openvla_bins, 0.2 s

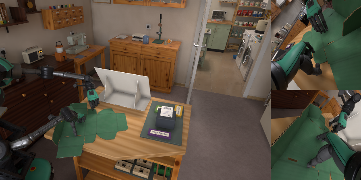R -364 238 1129, 6 85 53, -8 -52 85, 96, tips 14 -13 123, 21 106 124, 5 107 125, -13 107 122, -28 104 102. L -312 137 1304, 6 91 41, -32 -37 87, 27, tips 17 -18 107, 16 -76 107, 6 -43 75, -10 -40 66, -21 -39 59. Base. Camera 791, 3 -87 -49

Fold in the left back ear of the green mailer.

128 128 128 128 128 128 236 128 128 129 128 128 128 127 128 129 128 128 128 128 128 128 128 128 128 128 128 128 73 128 128 128 128 128 128 128 128 128 128 128 128 128 128 128 128 128 128
